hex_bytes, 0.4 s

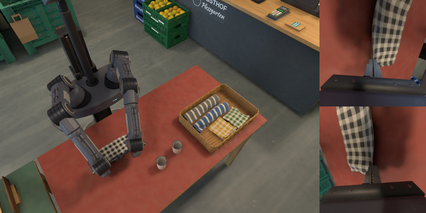R -346 1187 445, -25 91 34, 54 42 -73, 2. L -189 1187 558, -25 91 34, -53 -42 73, 2. Base. Camera 1216, -1 80 59, 100 1 0

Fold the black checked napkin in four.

7FC8A27FE800800800FA28017627FC7F57FF7FFF92800800800
